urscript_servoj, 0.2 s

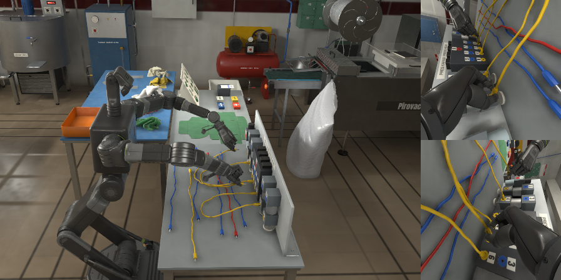R joints 103 20 -134 83 32 -7 28, 615 -44 76, 63 -6 -77, 10 100 0, 1, tips 14 37 124, 16 60 126, 7 45 63, -10 43 55, -22 42 50. L joints 80 55 -93 77 120 -33 -97, 619 291 89, 62 6 -78, -8 100 1, 3, tips 18 -34 124, 17 -58 126, 7 -46 62, -10 -44 55, -22 -43 50. Torso joints 305. Base. Camera 359 -1601 1181, 5 88 -48, 100 -5 3
servoj([1.8061, 0.3472, -2.3365, 1.4545, 0.5653, -0.1165, 0.4895]) # right
rq_move(253) # right
set_thumb([0.014, 0.037, 0.124]) # right
set_index([0.016, 0.060, 0.126]) # right
set_middle([0.007, 0.045, 0.063]) # right
set_ring([-0.010, 0.043, 0.055]) # right
set_little([-0.022, 0.042, 0.050]) # right
servoj([1.4031, 0.9544, -1.6185, 1.3426, 2.0903, -0.5674, -1.6973]) # left
rq_move(248) # left
set_thumb([0.018, -0.034, 0.124]) # left
set_index([0.017, -0.058, 0.126]) # left
set_middle([0.007, -0.046, 0.062]) # left
set_ring([-0.010, -0.044, 0.055]) # left
set_little([-0.022, -0.043, 0.050]) # left
set_torso([0.305])
set_base([0.000, 0.000, 0.0000])

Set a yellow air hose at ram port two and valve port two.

servoj([1.7635, 0.2535, -2.4153, 1.2473, 0.5844, 0.0917, 0.4814]) # right
rq_move(255) # right
set_thumb([0.020, 0.070, 0.107]) # right
set_index([0.022, 0.026, 0.108]) # right
set_little([-0.021, 0.041, 0.051]) # right
servoj([1.3325, 0.8371, -1.5306, 1.1331, 2.2133, -0.6734, -1.9326]) # left
rq_move(255) # left
set_thumb([0.019, -0.058, 0.115]) # left
set_index([0.020, -0.034, 0.115]) # left
set_middle([0.007, -0.045, 0.063]) # left
set_ring([-0.010, -0.044, 0.056]) # left
set_little([-0.022, -0.042, 0.051]) # left
set_torso([0.306])
